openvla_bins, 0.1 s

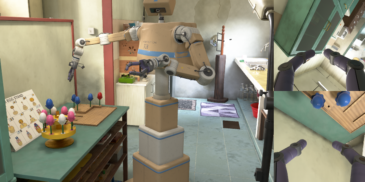R -542 -97 2249, -33 94 9, 39 22 -89, 50, tips 0 -33 147, 0 33 147. L -37 -106 1442, -77 28 -57, 59 64 -48, 16, tips 0 16 146, 0 -16 147. Base. Camera 691, -1 -97 -23

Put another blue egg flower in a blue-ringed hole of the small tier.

132 144 135 127 134 130 101 128 128 128 128 128 128 128 128 128 128 128 128 32 128 128 128 128 128 128 128 128 128
